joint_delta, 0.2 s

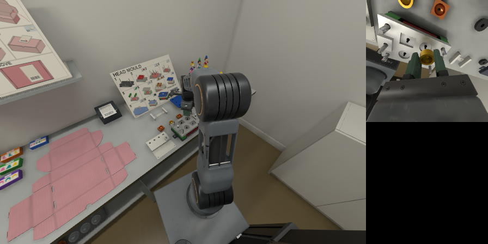R joints 17 13 108 0 58 -65, 454 -124 112, 0 0 -100, 74 -67 0, 30. Torso joints 367. Base. Head -27 49. Camera 9 131 611, 58 -30 -76, -45 -89 0

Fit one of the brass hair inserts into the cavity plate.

R499509526500465508470
